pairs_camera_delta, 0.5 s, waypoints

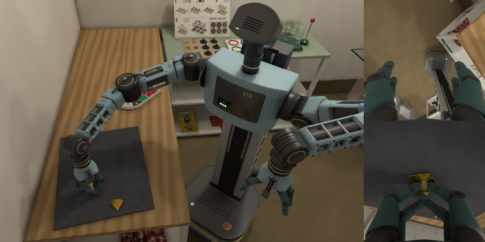R -352 267 1089, 10 82 56, 79 -40 46, 9, tips 19 -13 130, 19 12 130, -19 6 127, -19 -6 127. L 247 218 808, -4 71 70, -82 -42 38, 112, tips 19 66 131, 19 -66 131, -19 -66 131, -19 66 131. Base. Camera 995, 4 -72 -70

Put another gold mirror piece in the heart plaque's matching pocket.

R: position x=+10 y=-52 z=-1 rotation rx=+0.1 ry=-3.1 rz=-2.9 grip=-9 thumb thumb_x=+0 thumb_y=+4 thumb_z=-1 index index_x=+0 index_y=-7 index_z=-3 middle middle_x=+0 middle_y=+1 middle_z=+1 ring ring_x=+0 ring_y=-1 ring_z=+1 | L: position x=+0 y=+0 z=+0 | base forward=+0 left=+0 turn_left=+0.0
